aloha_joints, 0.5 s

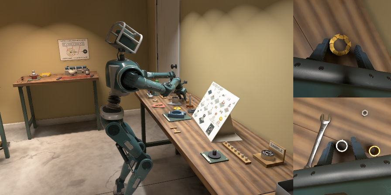R joints 64 -15 -69 47 -138 64 26, 582 169 25, 40 28 -87, 55 -83 -1, 44. L joints 60 39 -51 46 -148 66 57, 645 524 17, 35 44 -83, 77 -63 -1, 65. Torso joints 375. Base. Camera -205 -1753 676, 22 93 -29, 97 -24 -3
[1.042, 0.684, -0.883, 0.804, -2.582, 1.160, 0.993, 0.59, 1.124, -0.260, -1.202, 0.820, -2.416, 1.125, 0.450, 0.40, 0.375, 0.000, 0.000, 0.000]

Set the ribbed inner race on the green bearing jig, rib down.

[1.049, 0.678, -0.883, 0.789, -2.577, 1.162, 0.983, 0.39, 1.125, -0.260, -1.201, 0.822, -2.415, 1.127, 0.450, 0.20, 0.375, 0.000, 0.000, 0.000]
